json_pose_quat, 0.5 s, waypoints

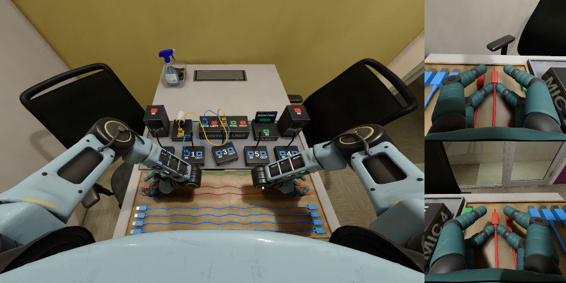R 312 -385 37, 0 -90 -43, -100 0 0, 26, tips 19 -21 131, 19 21 131, -19 9 129, -19 -8 129. L 311 273 37, -2 91 -42, 100 2 0, 26, tips 19 21 131, 19 -21 131, -19 -9 130, -19 8 130. Base. Head 0 57. Camera 123 -1 686, 54 0 -84, 0 -100 0
{"right": {"position": [0.312, -0.385, 0.037], "rotation": [0.379, 0.597, -0.598, 0.378], "gripper": 0.026, "thumb": [0.019, -0.021, 0.131], "index": [0.019, 0.021, 0.131], "middle": [-0.019, 0.009, 0.129], "ring": [-0.019, -0.008, 0.129]}, "left": {"position": [0.311, 0.273, 0.037], "rotation": [0.384, -0.590, -0.602, -0.377], "gripper": 0.026, "thumb": [0.019, 0.021, 0.131], "index": [0.019, -0.021, 0.131], "middle": [-0.019, -0.009, 0.130], "ring": [-0.019, 0.008, 0.130]}, "base": [0.000, 0.000, 0.000], "head": [-0.002, 1.000]}

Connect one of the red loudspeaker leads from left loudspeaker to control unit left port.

{"right": {"position": [0.320, -0.369, 0.122], "rotation": [0.348, 0.563, -0.694, 0.284], "middle": [-0.019, -0.014, 0.115], "ring": [-0.019, 0.015, 0.115]}, "left": {"position": [0.312, 0.271, 0.096], "rotation": [0.367, -0.571, -0.660, -0.322], "middle": [-0.019, 0.015, 0.116], "ring": [-0.019, -0.016, 0.116]}}
